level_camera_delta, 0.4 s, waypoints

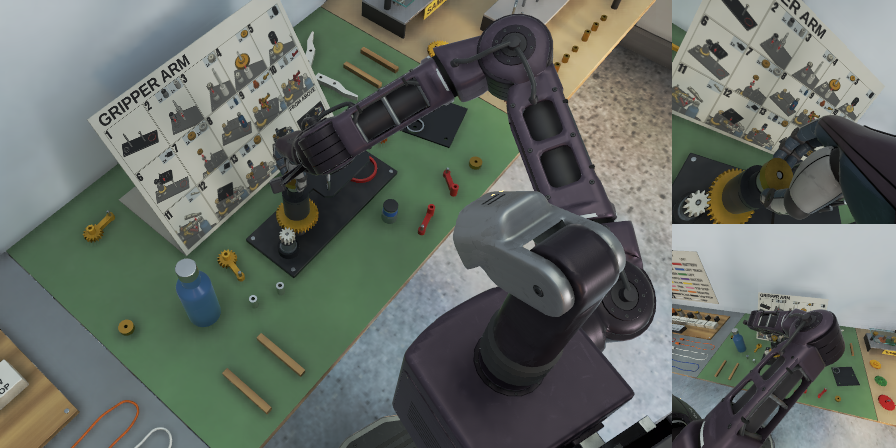R -70 850 620, 0 100 -1, -49 1 87, 28, tips 13 19 105, 20 60 105, 6 61 105, -8 34 49, -18 33 44. Base. Camera 1022, 0 85 53, 100 0 0

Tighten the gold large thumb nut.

R500499500500588499485t501513497i499493499m500493498r500501499l500500499 B500500500
